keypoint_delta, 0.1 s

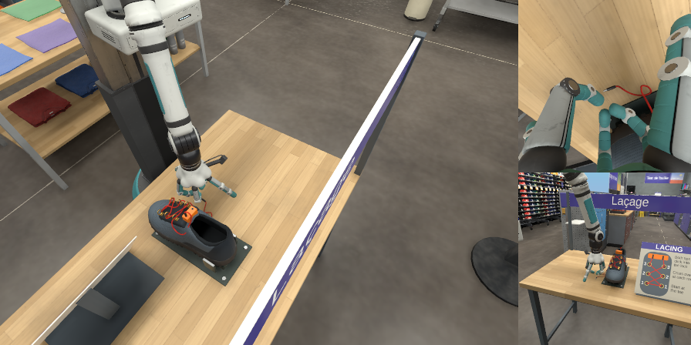R -199 807 532, -1 100 0, -46 0 -89, 14, tips 0 -15 133, 113 -37 129, 9 12 132, -9 12 133, -112 -37 129. Base. Camera 849, 0 80 61, 100 0 0

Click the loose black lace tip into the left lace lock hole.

R507513494505500504498500498t500499499i500500500m500500500r500500499l500500500 B500500500
